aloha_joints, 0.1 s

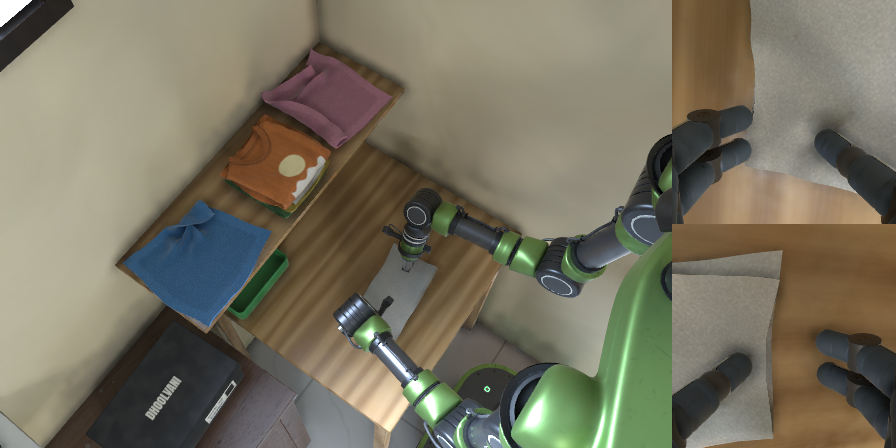R joints -4 6 82 25 -91 84, 496 -178 826, 5 -25 -97, 18 -95 26, 40, tips 0 -29 146, 12 28 147, -12 28 147. L joints -15 5 82 16 -101 8, 500 57 828, 38 -26 -89, -92 -1 -39, 39, tips 0 28 146, 12 -28 147, -12 -28 146. Torso joints 737. Base. Camera 187 497 2493, 29 -34 -90, -81 -58 -4
[-0.260, 0.093, 1.428, 0.278, -1.762, 0.147, 0.31, 0.000, 0.028, 0.146, 0.012, -0.028, 0.147, -0.012, -0.028, 0.146, -0.077, 0.108, 1.426, 0.434, -1.582, 1.459, 0.32, 0.000, -0.029, 0.146, 0.012, 0.028, 0.147, -0.012, 0.028, 0.147, 0.737, 0.000, 0.000, 0.000]

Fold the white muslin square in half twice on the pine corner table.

[-0.262, 0.075, 1.449, 0.287, -1.756, 0.185, 0.32, 0.000, 0.029, 0.146, 0.012, -0.029, 0.147, -0.012, -0.028, 0.146, -0.084, 0.110, 1.423, 0.426, -1.584, 1.429, 0.32, 0.000, -0.029, 0.145, 0.012, 0.028, 0.147, -0.012, 0.029, 0.146, 0.737, 0.000, 0.000, 0.000]
